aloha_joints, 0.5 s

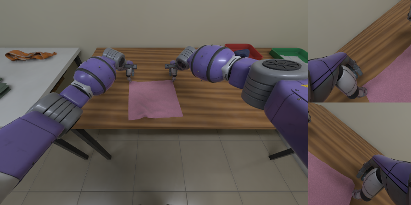R joints 105 18 -98 50 61 -40 43, 724 -109 46, 5 1 -100, 99 11 5, 33, tips 15 23 125, 21 71 126, 4 71 125, -12 71 122. L joints 84 15 -45 53 31 -55 20, 723 136 46, 6 -1 -100, -99 10 -6, 34, tips 15 -23 125, 21 -71 125, 4 -71 125, -12 -72 122. Torso joints 412. Base. Head 0 52. Camera 168 0 506, 62 0 -78, 0 -100 0
[1.462, 0.265, -0.785, 0.917, 0.536, -0.958, 0.357, 0.35, 0.015, -0.023, 0.125, 0.021, -0.071, 0.125, 0.004, -0.071, 0.125, -0.012, -0.072, 0.122, 1.826, 0.314, -1.708, 0.872, 1.059, -0.691, 0.753, 0.34, 0.015, 0.023, 0.125, 0.021, 0.071, 0.126, 0.004, 0.071, 0.125, -0.012, 0.071, 0.122, 0.412, 0.000, 0.000, 0.000, 0.000, 0.902]

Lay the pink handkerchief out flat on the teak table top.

[1.410, 0.385, -0.801, 1.279, 0.504, -1.198, 0.551, 0.43, 0.015, -0.019, 0.124, 0.021, -0.075, 0.125, 0.004, -0.075, 0.125, -0.012, -0.075, 0.122, 1.906, 0.443, -1.714, 1.211, 0.943, -0.875, 0.998, 0.43, 0.015, 0.019, 0.125, 0.021, 0.074, 0.126, 0.004, 0.075, 0.125, -0.012, 0.075, 0.122, 0.412, 0.000, 0.000, 0.000, -0.002, 0.902]
